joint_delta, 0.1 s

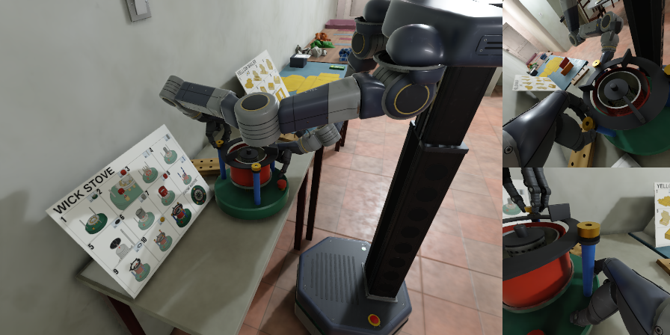R joints 60 22 -134 106 -37 -84 133, 378 -10 71, 44 42 -80, 75 -66 6, 76, tips 16 2 125, 23 92 126, 6 93 125, -10 41 66, -21 39 59. L joints 11 81 -82 38 115 -94 -99, 549 54 210, 0 0 -100, 59 81 -1, 21, tips 15 -28 124, 24 -64 125, 6 -64 125, -10 -42 58, -22 -41 53. Torso joints 631. Base. Camera 265 827 700, 18 -78 -59, -98 -20 -4

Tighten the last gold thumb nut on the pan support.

R495494500483491500501499t489500498i500500500m499500500r500500499l500500500 L390523481337481378283485t500493498i499503499m500503499r500500500l500500500 T499 B500500500
